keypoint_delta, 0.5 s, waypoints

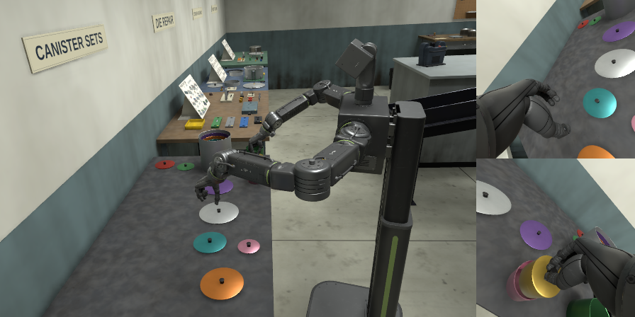R 53 747 1700, 0 100 0, -100 0 8, 5, tips 15 27 104, 20 42 105, 6 48 105, -9 36 47, -18 35 42. L -132 637 1068, 0 100 0, 83 0 -56, 44, tips 13 -11 105, 20 -67 105, 5 -68 105, -9 -34 55, -18 -33 49. Base. Camera 908, -2 41 91, 100 5 0

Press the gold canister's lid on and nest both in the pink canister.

R498500500493499499502499499t498518493i498493497m498491496r500500500l501499501 L500500500505499498497499503t500500500i500499501m500500500r500500500l500500500 B499500499
